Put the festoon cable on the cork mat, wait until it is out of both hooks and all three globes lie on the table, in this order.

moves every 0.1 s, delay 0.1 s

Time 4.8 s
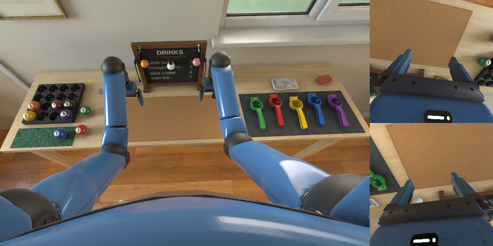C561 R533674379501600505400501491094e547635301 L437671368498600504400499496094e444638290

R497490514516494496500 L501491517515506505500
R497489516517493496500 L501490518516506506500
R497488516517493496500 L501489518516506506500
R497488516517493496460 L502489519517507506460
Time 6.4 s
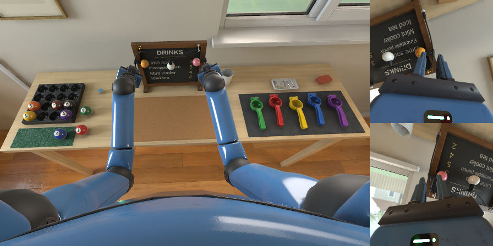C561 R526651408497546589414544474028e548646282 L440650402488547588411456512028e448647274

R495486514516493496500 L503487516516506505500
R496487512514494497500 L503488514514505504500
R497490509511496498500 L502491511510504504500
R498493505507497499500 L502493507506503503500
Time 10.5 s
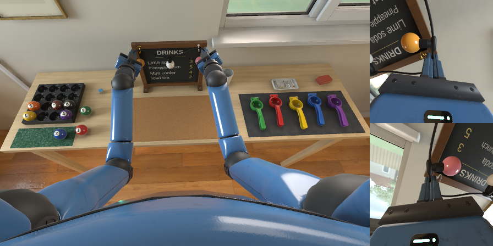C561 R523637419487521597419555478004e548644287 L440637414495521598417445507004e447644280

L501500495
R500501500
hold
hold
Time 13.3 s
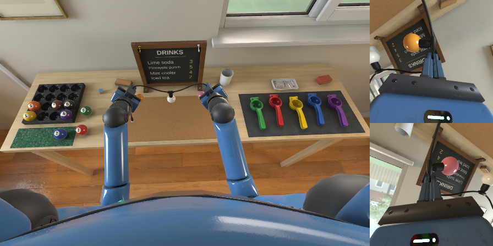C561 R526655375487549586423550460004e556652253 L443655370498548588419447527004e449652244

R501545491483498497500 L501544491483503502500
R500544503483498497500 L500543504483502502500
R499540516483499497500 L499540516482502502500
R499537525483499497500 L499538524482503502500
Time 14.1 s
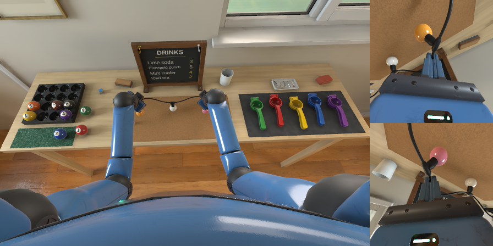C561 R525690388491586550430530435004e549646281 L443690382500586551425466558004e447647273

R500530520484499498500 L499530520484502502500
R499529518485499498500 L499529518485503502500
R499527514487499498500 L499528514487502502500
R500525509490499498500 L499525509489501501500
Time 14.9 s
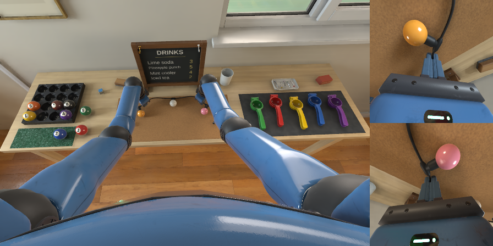C562 R525710398496598521433513427004e543627310 L442710392499598522429484569004e446630302

L500502500499500500500
hold
hold
L500500499
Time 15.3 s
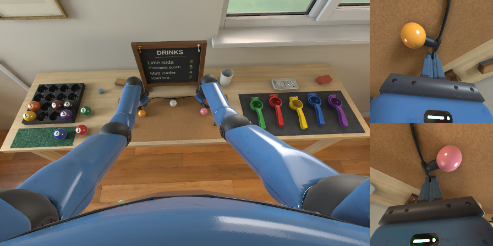C561 R525711398495598520433512427004e543625312 L442711393499598521429485569004e446627305

hold
hold
R500500500
R500501501 L500500500
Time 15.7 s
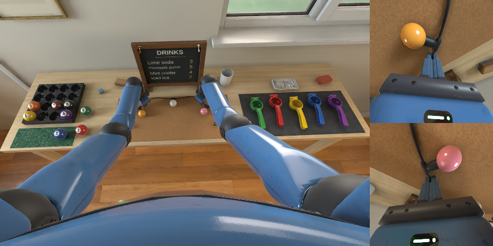C561 R525711398495598520433512427004e543625313 L442711393499598521429485569004e446628305

hold
hold
hold
hold
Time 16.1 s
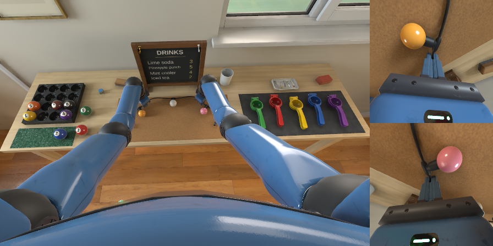C561 R525711398495598520433512427004e543625313 L442711393499598521429485569004e446627305

R500499499500500500524 L500500500500500500524
hold
R500500500
hold
hold
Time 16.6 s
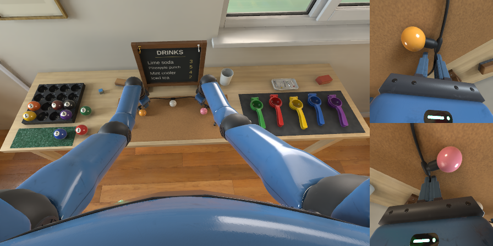C561 R525711398495598520433512427007e543625313 L442711393499598521429485569028e446627305

hold
hold
hold
R500499500 L500498499
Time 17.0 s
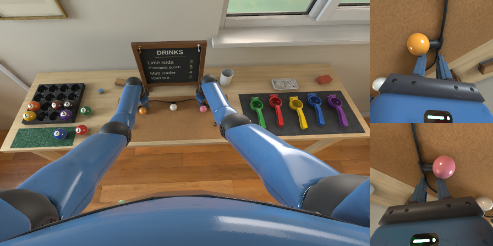C561 R525711398495598520433512427028e543625313 L442711393499598521429485569028e446627305

R500494499 L500493498
R500487496 L500487497
R501476492 L500476493
R501465487500500500540 L501465487500500500540
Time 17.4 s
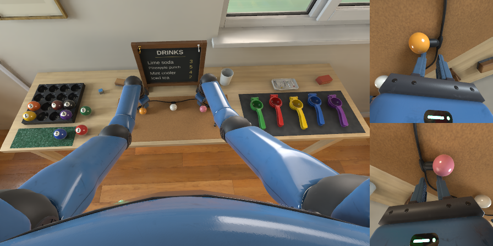C562 R525707397495598520433512427028e544629308 L442707391499598521429485569028e446631300

R502458481500500500540 L501458480500500500540
R502456476500500500540 L501456475500500500540
R501460474500500500540 L501461475500500500540
R501468476499500500540 L501468477500500500540
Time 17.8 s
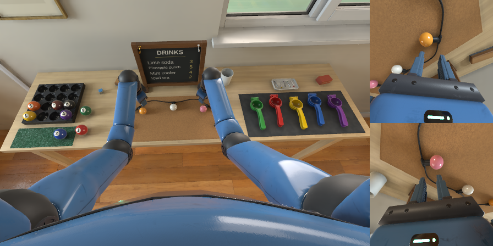C561 R526691390495598521433512427029e546636299 L442690384499598521429484569043e447638292

R501479483499500500540 L501479483499500500536
R500488490499500500536 L501488490
R500495496 L501495495
L500499499
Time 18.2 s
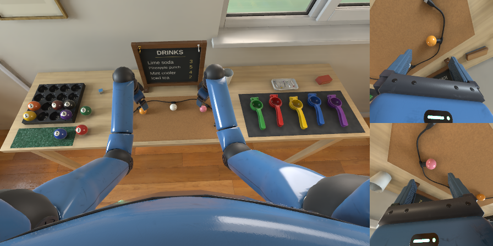C561 R526680382495598521433512427087e546640294 L443680377499598521429484569094e447641287

hold
hold
hold
hold
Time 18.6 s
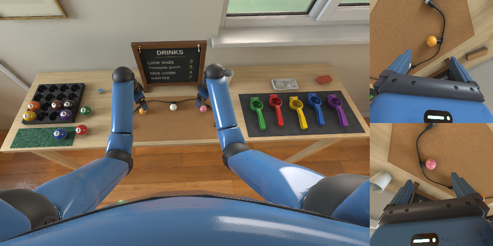C561 R526680381495598520433512427094e546640294 L443680376499598521429485569094e447641286

hold
hold
hold
hold
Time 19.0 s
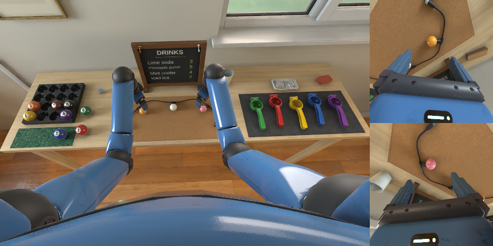C561 R526680381495598520433512427094e546640294 L443680376499598521429485569094e447641286

hold
hold
hold
hold
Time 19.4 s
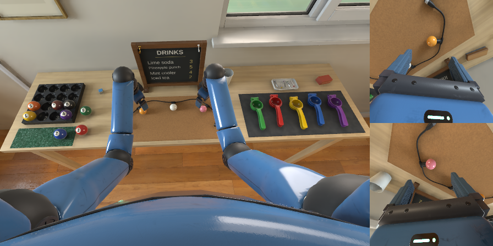C561 R526680381495598520433512427094e546640294 L443680376499598521429485569094e447641286

done
